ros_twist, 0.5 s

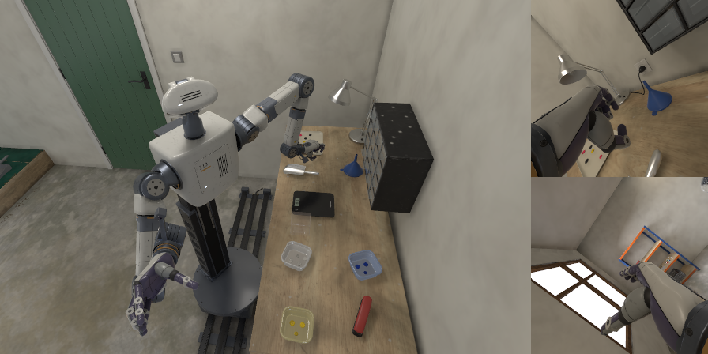R 523 -417 616, 99 -4 16, -6 -98 17, 96, tips 15 -12 123, 21 106 124, 4 106 125, -13 107 122, -28 104 102. L 185 637 165, 15 51 -85, -23 -82 -53, 18, tips 17 -24 107, 17 -71 108, 6 -43 74, -10 -40 66, -21 -39 59. Base. Camera 857 -452 1188, -52 51 -68, 73 68 -5

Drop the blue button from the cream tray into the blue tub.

right_twist: {linear: {x: 0.000, y: 0.000, z: 0.000}, angular: {x: 0.00, y: 0.00, z: 0.00}}
right_gripper: {position: 0.096}
right_thumb: {thumb_x: 0.000, thumb_y: 0.000, thumb_z: 0.000}
right_index: {index_x: 0.000, index_y: 0.000, index_z: 0.000}
right_middle: {middle_x: 0.000, middle_y: 0.000, middle_z: 0.000}
right_ring: {ring_x: 0.000, ring_y: 0.000, ring_z: 0.000}
right_little: {little_x: 0.000, little_y: 0.000, little_z: 0.000}
left_twist: {linear: {x: -0.142, y: 0.170, z: -0.006}, angular: {x: 0.00, y: -0.01, z: 0.38}}
left_gripper: {position: 0.018}
left_thumb: {thumb_x: 0.000, thumb_y: 0.000, thumb_z: 0.000}
left_index: {index_x: 0.000, index_y: 0.000, index_z: 0.000}
left_middle: {middle_x: 0.000, middle_y: 0.000, middle_z: 0.000}
left_ring: {ring_x: 0.000, ring_y: 0.000, ring_z: 0.000}
left_little: {little_x: 0.000, little_y: 0.000, little_z: 0.000}
cmd_vel: {linear: {x: 0.000, y: 0.000}, angular: {z: 0.000}}
